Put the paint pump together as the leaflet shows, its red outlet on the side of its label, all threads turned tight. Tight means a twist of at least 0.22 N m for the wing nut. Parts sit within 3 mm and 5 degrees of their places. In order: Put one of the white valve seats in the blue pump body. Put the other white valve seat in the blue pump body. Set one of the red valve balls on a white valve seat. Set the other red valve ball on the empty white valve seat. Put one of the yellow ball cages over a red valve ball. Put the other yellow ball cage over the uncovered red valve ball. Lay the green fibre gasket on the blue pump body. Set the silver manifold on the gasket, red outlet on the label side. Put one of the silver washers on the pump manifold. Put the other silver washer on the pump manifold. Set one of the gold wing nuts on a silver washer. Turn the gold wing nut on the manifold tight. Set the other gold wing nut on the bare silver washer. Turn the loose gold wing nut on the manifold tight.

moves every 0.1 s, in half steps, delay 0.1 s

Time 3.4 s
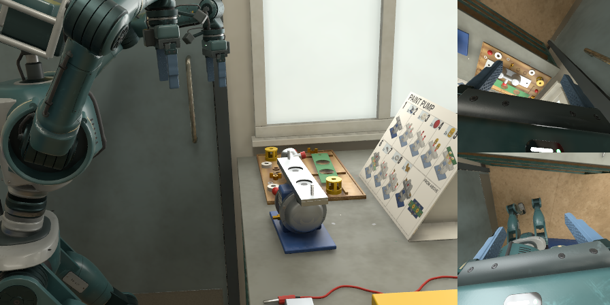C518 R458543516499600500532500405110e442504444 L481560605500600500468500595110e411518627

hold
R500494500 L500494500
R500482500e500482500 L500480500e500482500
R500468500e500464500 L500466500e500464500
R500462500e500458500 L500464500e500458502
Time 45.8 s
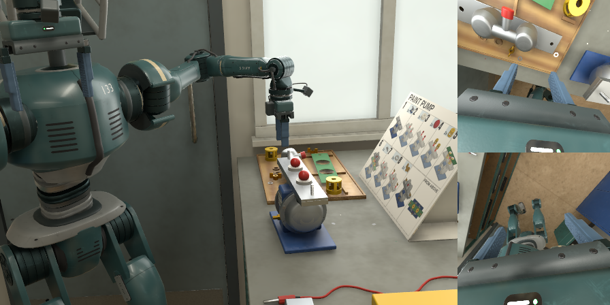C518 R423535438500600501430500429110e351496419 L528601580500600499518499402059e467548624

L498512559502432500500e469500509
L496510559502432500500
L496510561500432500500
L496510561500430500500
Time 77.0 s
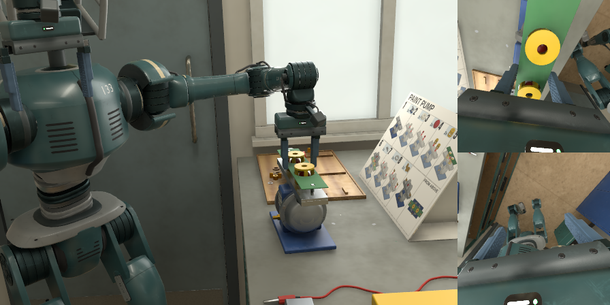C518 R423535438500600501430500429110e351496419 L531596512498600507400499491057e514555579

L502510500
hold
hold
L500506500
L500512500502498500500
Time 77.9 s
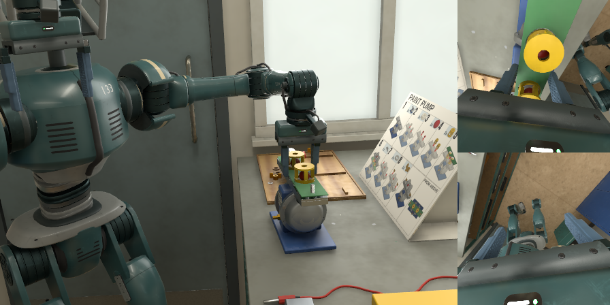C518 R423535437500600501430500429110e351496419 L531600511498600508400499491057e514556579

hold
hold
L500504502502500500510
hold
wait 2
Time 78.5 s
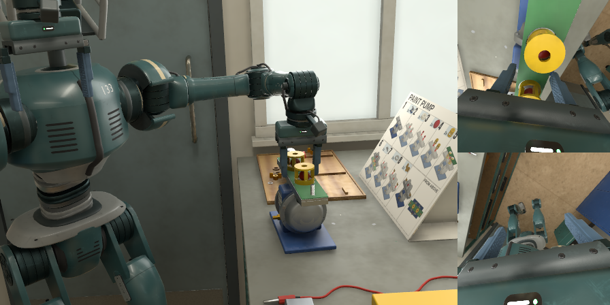C518 R423535438500600501430500429110e351496419 L531601512498600508400499491067e514556579

L500486500
L500460500
L501438508
L502428522
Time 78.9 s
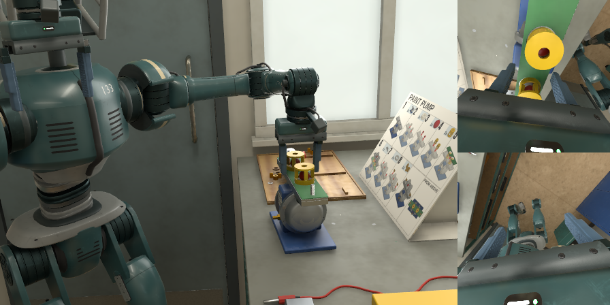C518 R423535438500600501430500429110e351496419 L531597512498600508400499490067e514555579

L501438534500486500508
L500460542498462502500
L501480546498446502500
L503494554498438502500
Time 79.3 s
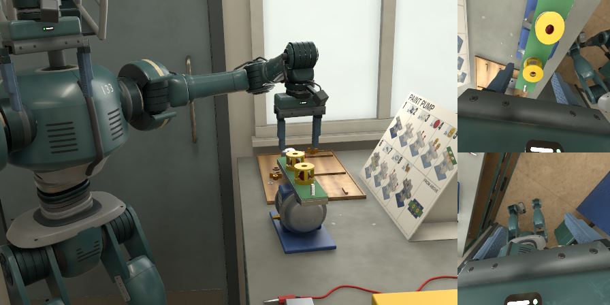C518 R423535437500600501430500429110e351496419 L532585518497600507403498478075e512552583

L502504560496434502500
L503512568496432502500
L505518572496434502500
L505520574496434502500
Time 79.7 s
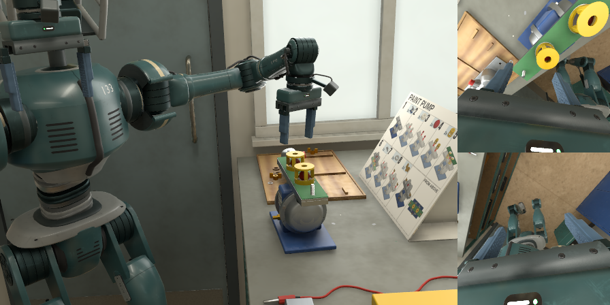C518 R423535438500600501430500429110e351496419 L532585531493600502424496435075e506553595

L505520572496434500500
L505520572496434500500
L505520574496434500500e443502554
L507518574496434498500e443506550
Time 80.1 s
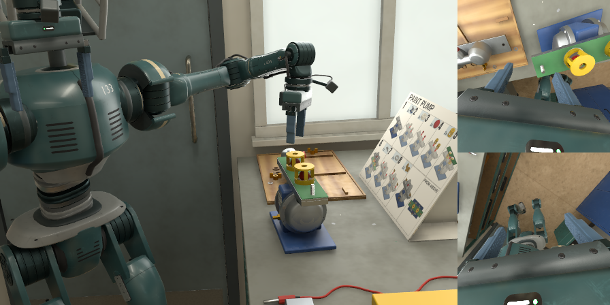C518 R423535438500600501430500429110e351496419 L533589547493600495465493406075e494552608

L507518574496434498500
L507520574498434498500
L507520574498434498500
L507520574498434498500
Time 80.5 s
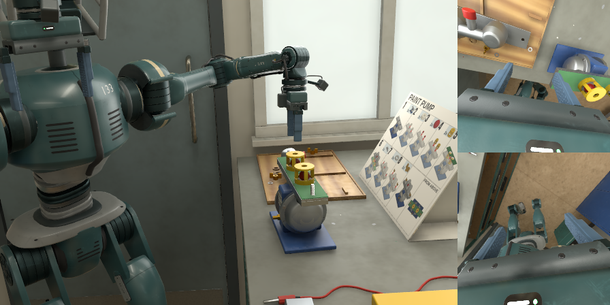C518 R423535438500600501430500429110e351496419 L535593563498599490515490402075e481553618

L508520576498434496500e448504525
L508518576498434496500e452508521
L508518576498434496500
L508520576500434496500
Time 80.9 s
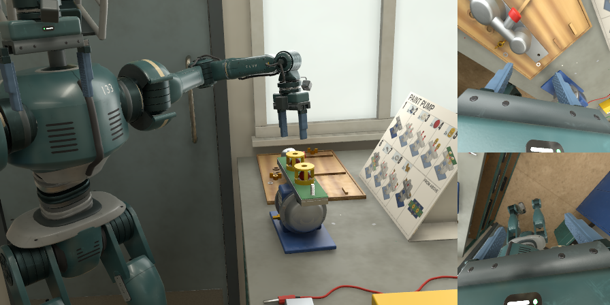C518 R423535438500600501430500429110e351496419 L536598579505599488560487421075e469553624

L508520578500434496500
L508520578502434496500e469504509
L508520576502434496500
L508520576502434496500
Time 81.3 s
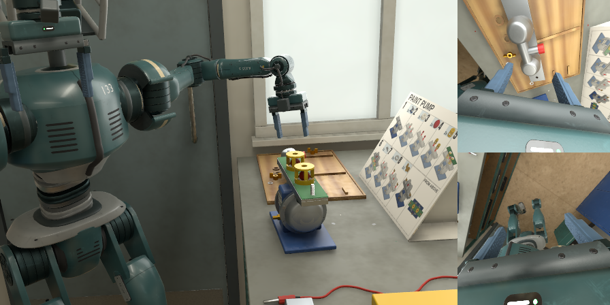C518 R423535437500600501430500429110e351496419 L538602596514599493590485460075e460553627

L506528564502446496500
L504538542502466498500
L502534522500482500500
L499518508500494500500
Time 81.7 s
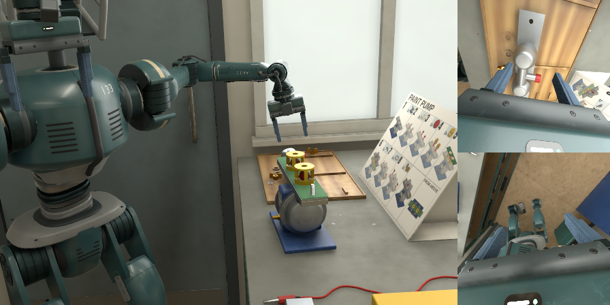C518 R423535438500600501430500429110e351496419 L539608609518598500598482497075e457552627

hold
hold
hold
L500504480500500498500
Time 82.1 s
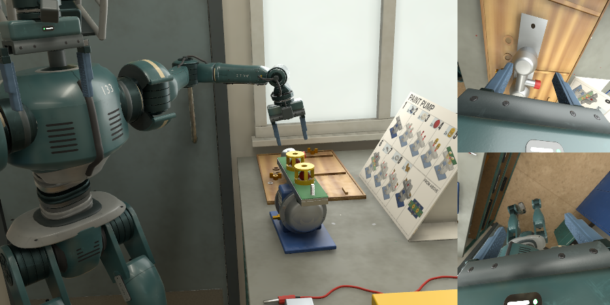C518 R423535437500600501430500429110e351496419 L539610610518598500598482500075e456553627

L500510460500500496500e504508500
L499514448500502496500e508510499
L501518446500502496500
L504532461
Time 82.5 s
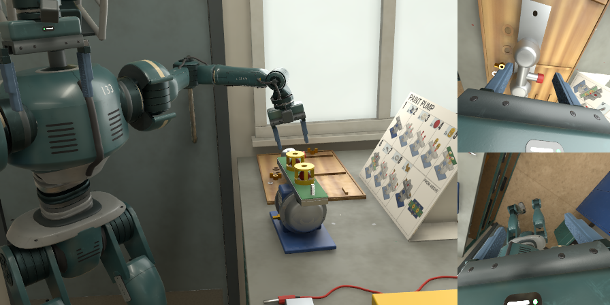C518 R423535437500600501430500429110e351496420 L539612603520598500598480499075e457554627

L508546479500500498500
L509544491
L508534497
L504518500
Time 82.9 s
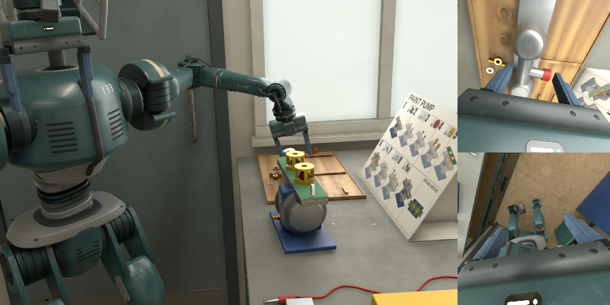C518 R423535438500600501430500429110e351496419 L541621598521598500598479499075e460554627

hold
hold
L500500500500500500460
L500500500500500500460
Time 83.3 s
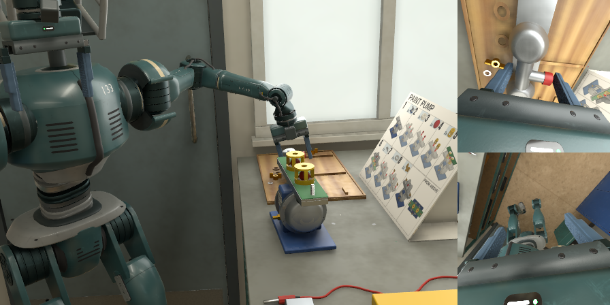C518 R423535437500600501430500429110e351496419 L541623597522598500598478499075e461554626

L500500500500500500460
L500500502500500500460
L500500502500500500490
L500500500500500500490
L500500500500500500490
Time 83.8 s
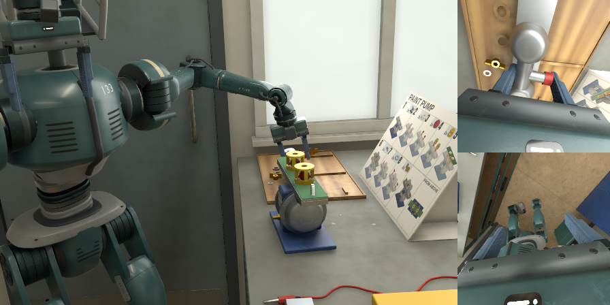C518 R423535437500600501430500429110e351496419 L541623597522598500598478499061e461554626

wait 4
L500474500e496502502
L500442500e492502503
L502406500e492496503
Re500498498 L500384496e498490500
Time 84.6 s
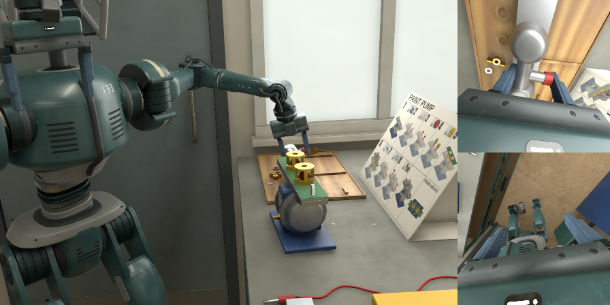C518 R423534438500600501430500429110e351496419 L541618598521598500598479499061e460554627

Re500504498 L501382486e508488497
L499394474500504500500e520492494
L502416462500518502500
L502438456500536502500
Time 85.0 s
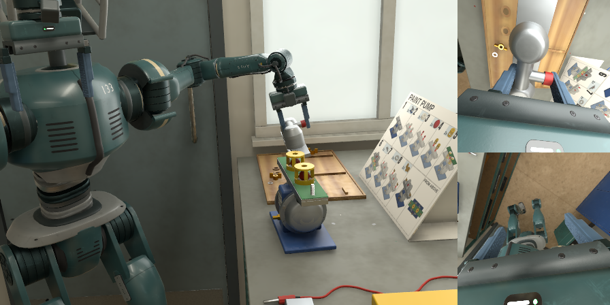C518 R423535438500600501430500429110e351496419 L541594595521598500598479498061e462552626

L503456449500552502500
L503466445500562504500e539506486
L502474438502566504500
L501476430502568504500
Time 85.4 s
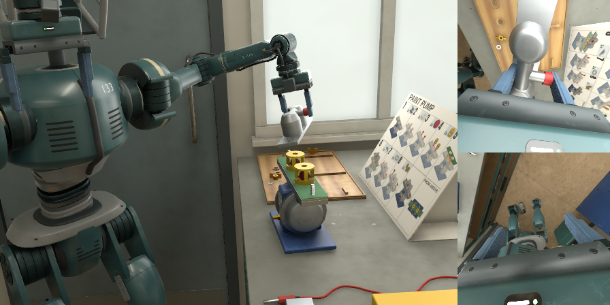C518 R423535438500600501430500429110e351496419 L542584585517598493591481463061e469552624

L501480426502568504500
L501484426504566504500
L501484426504566502500
L501482426504568502500
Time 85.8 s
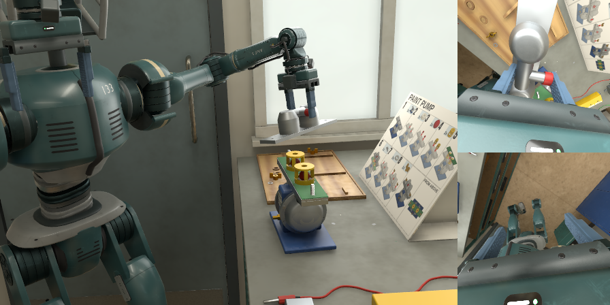C518 R423534438500600501430500429110e351496419 L542581569509599488562485423061e480551618

L503482425504568502500
L503484427504566502500
L501484428506566501500
L501484428506566499500
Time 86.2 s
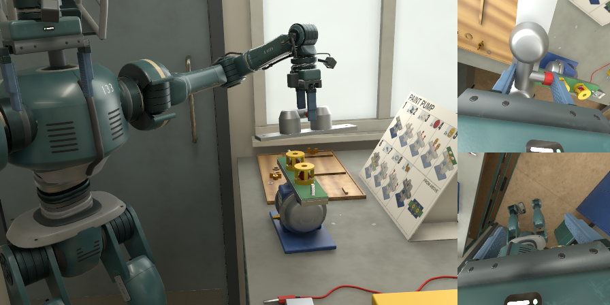C518 R423535438500600501430500429110e351496419 L543578553501599488516488402061e493552609

L503484427504568498500
L505482427504568498500
L503482427504566498500
L503482427504566498500e539492432
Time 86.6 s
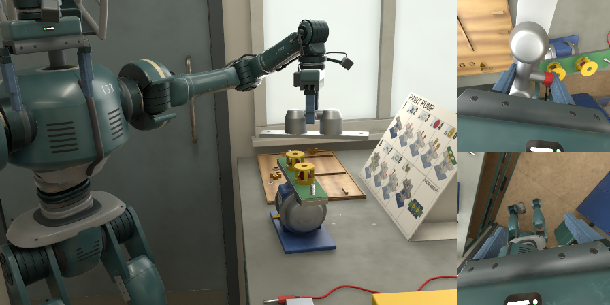C518 R423535438500600501430500429110e351496419 L543575537497600493465492407061e505552596

L505482429504566496500e534484434
L505482427504568496500e529476433
L505484427504568496500e525478433
L505482427503566494500e521478434
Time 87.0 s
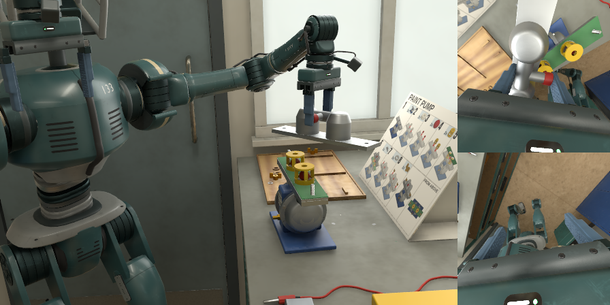C518 R423535438500600501430500429110e351496419 L544573523496600497428495430061e513550581

L503486429501566494500e516472440
L504492435502564496500e507464453
L503510453500544496500e505482469
L501528474500524496500e503502488
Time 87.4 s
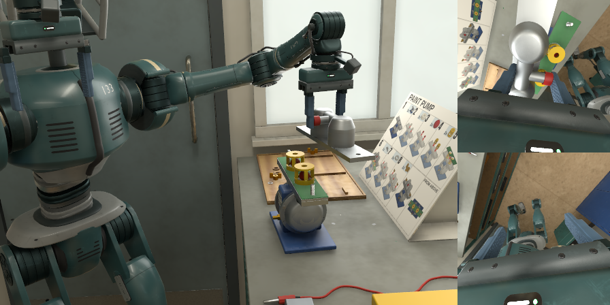C518 R423535437500600501430500429110e351496419 L546570506499600501402499480061e516544568

L501532490
L500522498
L498508500
hold
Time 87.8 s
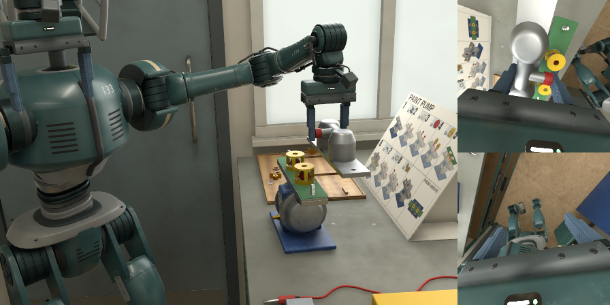C518 R423535438500600501430500429110e351496419 L546577502500600501400500491061e517545567

hold
hold
hold
L485496512499500506500
L470496521499500512500
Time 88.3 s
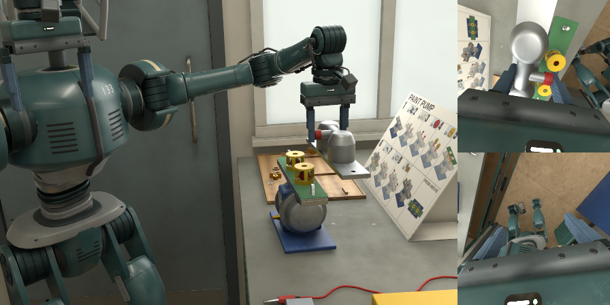C518 R423535437500600501430500429110e351496419 L546577502499600500400499490061e517545567

L461494528498502516500
L457494528498502518500
L459496528498500516500
L462496524497500514500
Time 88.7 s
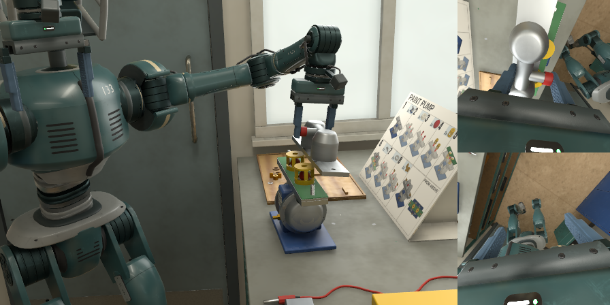C518 R423535438500600501430500429110e351496419 L537577508486599499401486491061e515547573

L471498513
L480502504
L486506499
L488506499
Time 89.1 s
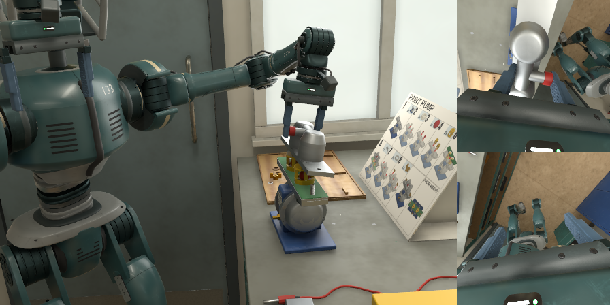C518 R423535437500600501430500429110e351496419 L531578511482598498402482492061e514548578

L488502499500500502500
L490498499
L492496499
L492496499
